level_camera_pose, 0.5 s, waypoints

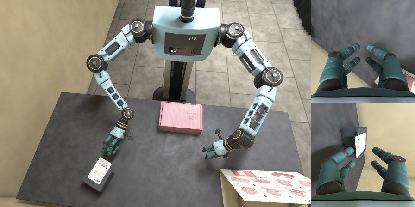R -272 942 222, -44 31 -84, -14 -95 -27, 40, tips 19 -28 131, 19 28 131, -19 28 131, -19 -28 131. L 248 944 203, -49 87 -10, 85 50 18, 13, tips 19 14 132, 19 -15 131, -19 -15 131, -19 14 131. Base. Camera 1807, -2 88 47, 100 3 0
R432735305456531416486405473040t500500500i500500500m500500500r500500500 L562736301451587490585550518013t500500500i500500500m500500500r500500500 B500500500

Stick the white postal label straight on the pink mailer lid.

R431741303455526415488403478032t500505500i500495500m500496500r500505500 Lm500499500
